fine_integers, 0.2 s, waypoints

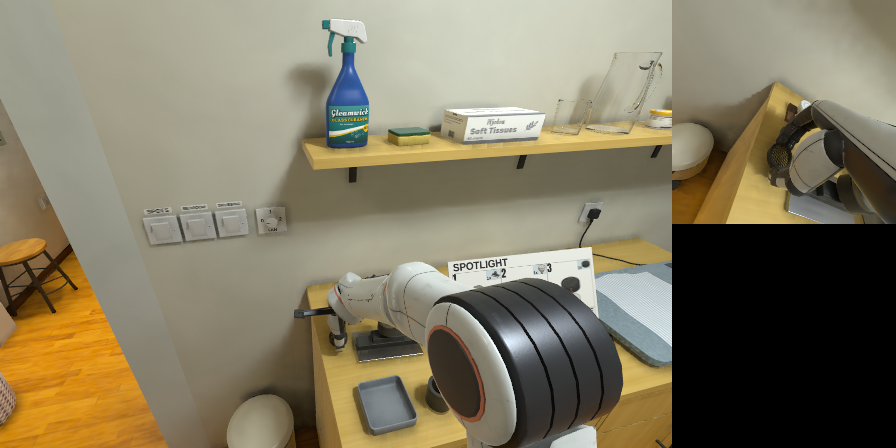R 633 294 911, 0 0 -100, 97 25 0, 44, tips 22 32 177, 33 98 178, 9 98 178, -14 60 79, -31 59 72. Base. Camera 31 176 1599, 86 18 -48, 20 -98 0
63257,29374,91069,19273,24770,-29,4440,2169,3233,17651,3349,9832,17840,919,9773,17822,-1404,6016,7937,-3093,5924,7217,0,0,0

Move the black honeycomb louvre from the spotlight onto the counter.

63257,29374,90669,19203,24832,-23,2960,2240,4429,17386,3265,9204,17709,908,9231,17647,-1426,6057,7902,-3009,5893,7292,38,25,-3
